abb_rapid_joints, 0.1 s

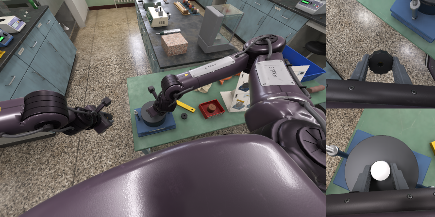R joints 90 42 -111 126 -55 -37 -37, 438 -83 152, 47 18 -87, 36 -93 0, 36. L joints 115 49 -123 136 -59 -25 104, 431 147 219, 47 -10 -88, -82 -43 -39, 42. Torso joints 778. Base. Head -20 59. Camera 121 -24 693, 48 -18 -86, -35 -94 0
T_ROB_R: MoveAbsJ [90.0,42.3,-110.8,125.6,-54.9,-37.5,-37.3], vmax, fine, tool0;
T_ROB_R: g_MoveTo 35.5;
T_ROB_L: MoveAbsJ [115.1,49.5,-122.7,135.8,-59.2,-24.8,103.8], vmax, fine, tool0;
T_ROB_L: g_MoveTo 41.8;
Set_torso [778.4];
Set_base [0.0,0.0,0.0];
Set_head [-20.5,58.8];

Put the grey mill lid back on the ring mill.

T_ROB_R: MoveAbsJ [89.4,42.6,-111.1,125.3,-53.9,-38.1,-38.4], vmax, fine, tool0;
T_ROB_R: g_MoveTo 55.5;
T_ROB_L: MoveAbsJ [115.1,49.4,-122.8,135.8,-59.1,-24.9,103.8], vmax, fine, tool0;
T_ROB_L: g_MoveTo 32.6;
Set_base [0.1,-0.1,0.0];
